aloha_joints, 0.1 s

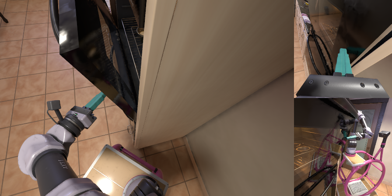R joints -77 -5 12 138 -111 96 -104, 457 220 1339, 98 1 -20, 11 -88 46, 0. Camera 298 6 1792, 43 15 -89, 49 -87 9
[-1.352, -0.083, 0.213, 2.416, -1.935, 1.683, -1.818, 0.00]

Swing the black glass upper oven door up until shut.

[-1.315, -0.158, 0.165, 2.434, -1.906, 1.590, -1.855, 0.00]
